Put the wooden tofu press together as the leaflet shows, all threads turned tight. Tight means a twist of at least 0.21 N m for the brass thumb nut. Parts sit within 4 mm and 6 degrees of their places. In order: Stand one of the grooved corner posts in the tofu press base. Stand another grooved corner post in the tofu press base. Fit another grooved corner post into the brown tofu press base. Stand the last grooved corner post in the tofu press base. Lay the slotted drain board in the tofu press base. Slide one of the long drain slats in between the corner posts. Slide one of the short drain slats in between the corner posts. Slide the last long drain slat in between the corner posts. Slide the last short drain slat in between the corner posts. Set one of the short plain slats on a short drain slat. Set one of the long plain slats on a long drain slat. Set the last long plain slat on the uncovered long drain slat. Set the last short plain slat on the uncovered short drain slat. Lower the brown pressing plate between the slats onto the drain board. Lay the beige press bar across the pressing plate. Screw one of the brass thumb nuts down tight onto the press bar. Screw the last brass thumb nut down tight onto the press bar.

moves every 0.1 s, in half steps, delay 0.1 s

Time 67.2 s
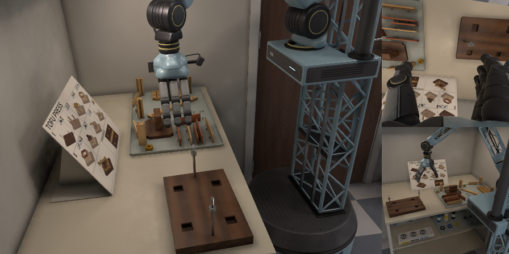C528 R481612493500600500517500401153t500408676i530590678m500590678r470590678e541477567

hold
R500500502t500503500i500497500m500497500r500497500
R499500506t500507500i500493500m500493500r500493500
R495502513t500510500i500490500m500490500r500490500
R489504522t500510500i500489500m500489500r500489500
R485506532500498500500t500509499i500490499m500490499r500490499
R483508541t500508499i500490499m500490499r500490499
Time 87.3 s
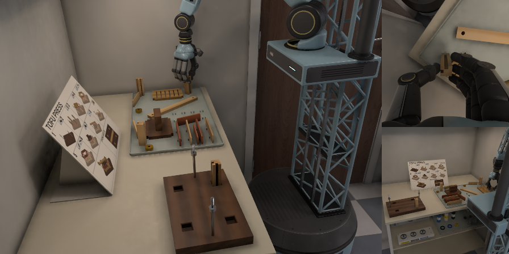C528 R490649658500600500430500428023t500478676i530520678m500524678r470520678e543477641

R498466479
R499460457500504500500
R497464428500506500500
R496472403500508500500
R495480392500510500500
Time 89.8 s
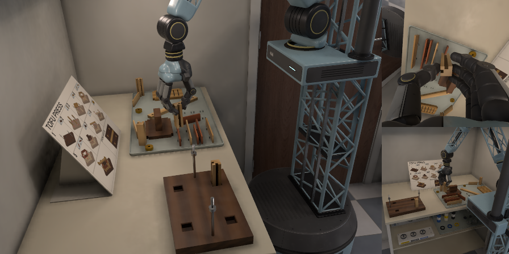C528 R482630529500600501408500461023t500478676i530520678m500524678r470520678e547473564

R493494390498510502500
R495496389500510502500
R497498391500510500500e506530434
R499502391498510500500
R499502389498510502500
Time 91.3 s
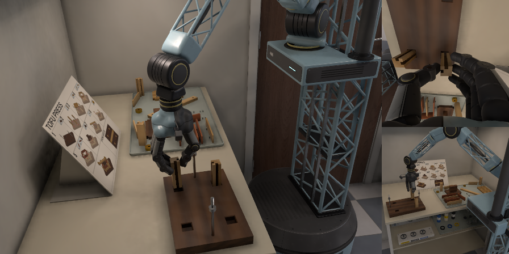C528 R482641459500600501401500483023t500478676i530520678m500524678r470520678e547501523

hold
hold
R502500500
hold
hold
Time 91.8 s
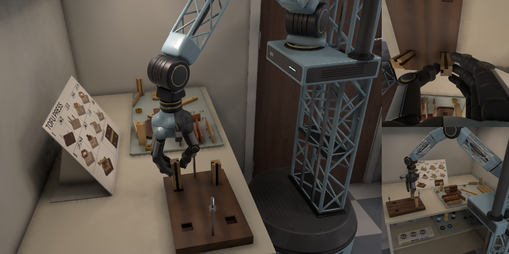C528 R482642459500600500401500483023t500478676i530520678m500524678r470520678e546501523

hold
R502504500500502502500
R506508501502504502500
R506512501502504502500
R502516502
R500518502500502502500
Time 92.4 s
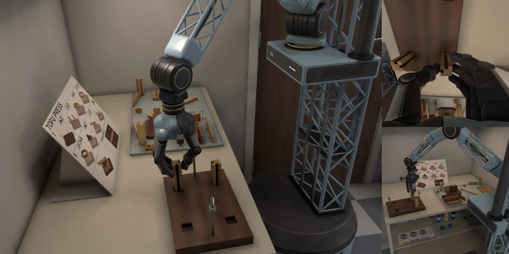C528 R483644459498600500401498485023t500478676i530520678m500524678r470520678e547501522

R500516502
R502514500
R500512502
R500508502
hold
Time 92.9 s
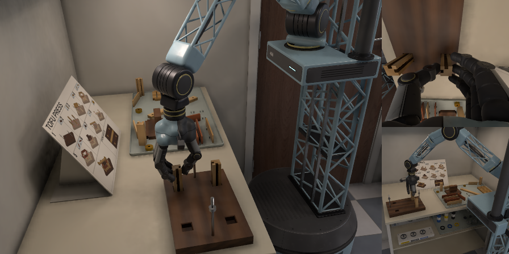C528 R483648459498600500401498486022t500478675i530520678m500523678r470520678e547503521

hold
Rt500501500m500498500
R500500500t500499500m500499500
Ri500501500m500501500r500501500
Rt500499500
Rt500499500i500502500m500502500r500502500
Rt500498500i500502500r500502500
Rt500495500i500506500m500505500r500506500
Rt500492500i500509500m500507500r500509500
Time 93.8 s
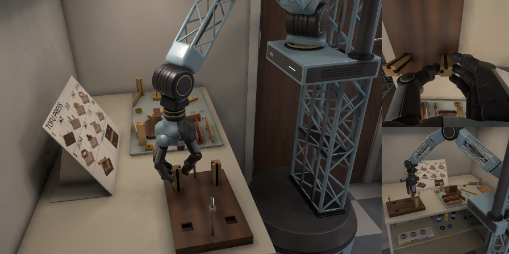C528 R483648459498600500401498486028t500475676i530522678m500526678r470522678e547503521

Rm500505500
Rt500495500m500502500
R500496500m500499500
R500488500m500499500
R499476504
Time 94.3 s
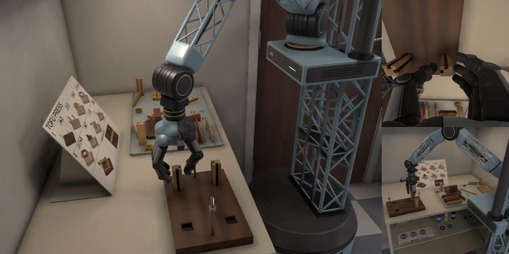C528 R483647459498600500401498486039t500468676i530530678m500530678r470530678e547503521

R493458513
R484446527500502500500
R468450552500506500500
R455466574500508498500
R450480591500510498500
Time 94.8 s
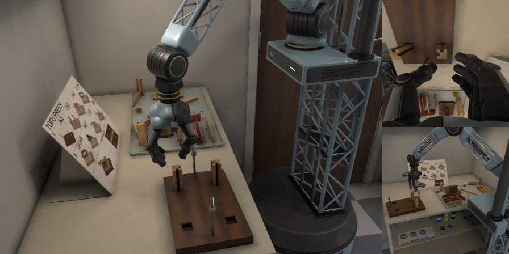C528 R477636470498600500401498489039t500468676i530530678m500530678r470530678e547495529

R448490599500510498500
R451494602500510498500
R451498602500508498500
R453500604500508500500
R453502604500510500500
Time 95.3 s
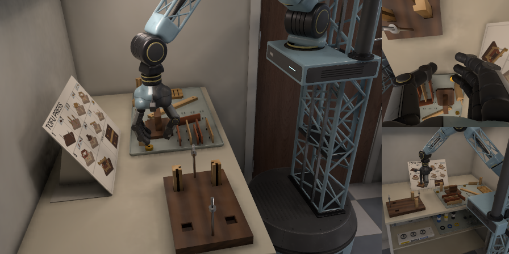C528 R464635496499600500400499498039t500468676i530530678m500530678r470530678e540490543

R453504604500510500500
R451504602500508498500
R453502604500508498500
R453502602500508500500
R460504592500508500500
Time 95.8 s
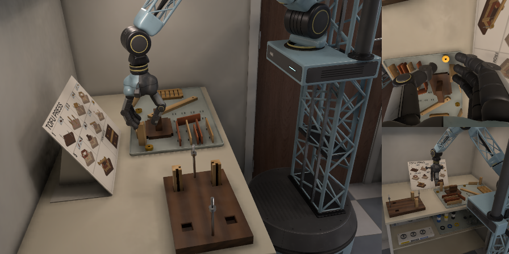C528 R451636524500600500400500506039t500468676i530530678m500530678r470530678e532489556

R465506576500506500500
R476508552502504500500
R487508530
R496506509500502500500
R498504502
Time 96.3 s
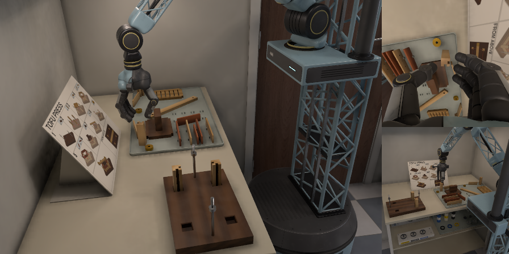C528 R446637536500600500400500510039t500468676i530530678m500530678r470530678e528490561

R500502502
hold
hold
R500500500
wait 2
R500492500500494500500
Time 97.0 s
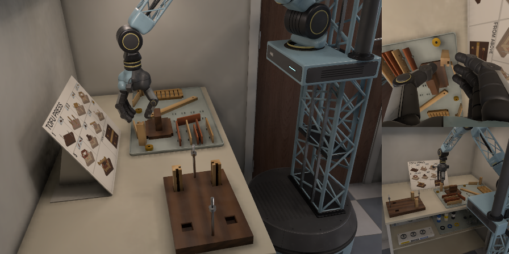C528 R446638536500600500401500510039t500468676i530530678m500530678r470530678e528491561

R500486500500484500500
R500488500500468500500
R500494500500452500500
R500496500500440500500
R500496500500432500500
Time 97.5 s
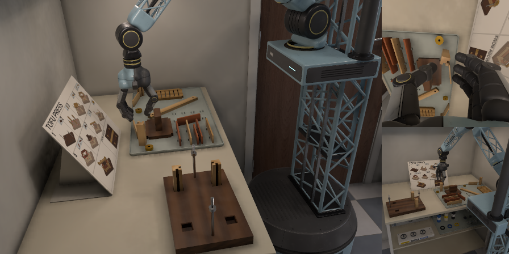C528 R446636536500600500403500476039t500468676i530530678m500530678r470530678e527489566

R502498500500430500500
R500500500500430500500
R500500498500430500500
R500500500500430500500
R500502500500430500500
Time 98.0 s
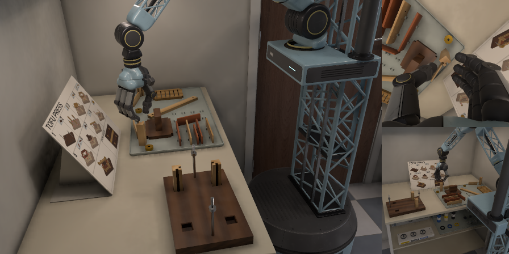C528 R446635536500600500438500422039t500468676i530530678m500530678r470530678e524489574

R500504500500432500500
R500504500500436500500
R502506500500444500500
R502508500500462500500
R500510500500478500500
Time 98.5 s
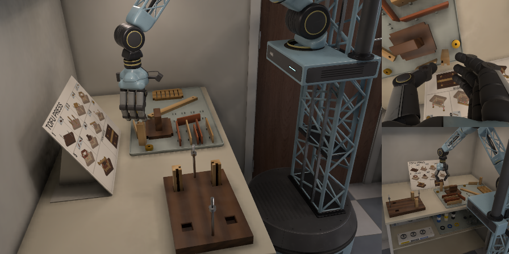C528 R446637536500600500486500401039t500468676i530530678m500530678r470530678e521491581

R500508500500490500500
R500506500
hold
hold
hold
hold
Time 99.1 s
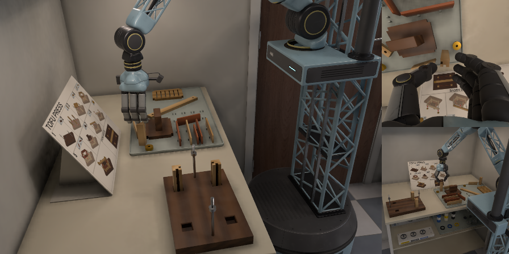C528 R446638536500600500491500400039t500468676i530530678m500530678r470530678e520492581

hold
R500510502
R500522502
R500536500
R500544500
R500540500
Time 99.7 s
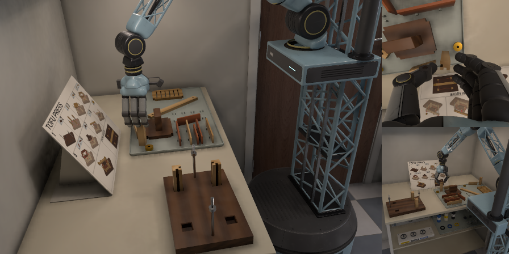C528 R446645536500600500491500400039t500468676i530530678m500530678r470530678e517496580

R500528500
R500514500
hold
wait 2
R500500500t500503500i500497500m500496500r500497500
R500502500t500507500i500493500m500493500r500493500
